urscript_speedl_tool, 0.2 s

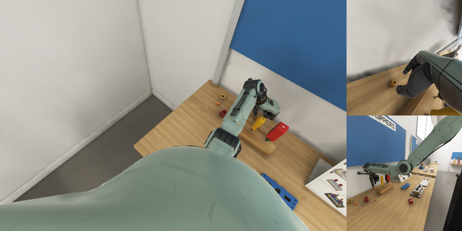R 494 811 484, 6 100 -1, 98 -6 -17, 26, tips 19 25 149, 20 88 150, 8 52 89, -13 48 80. Base. Camera 887, 0 86 51, 100 0 0

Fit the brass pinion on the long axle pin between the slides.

speedl(in_tool([0.003, 0.000, 0.005, 0.00, 0.00, 0.00]), a=5)
rq_move(196)
set_thumb([0.000, 0.000, 0.000])
set_index([0.000, 0.000, 0.000])
set_middle([0.000, 0.000, 0.000])
set_ring([0.000, 0.000, 0.000])
set_base([0.000, 0.000, 0.00])
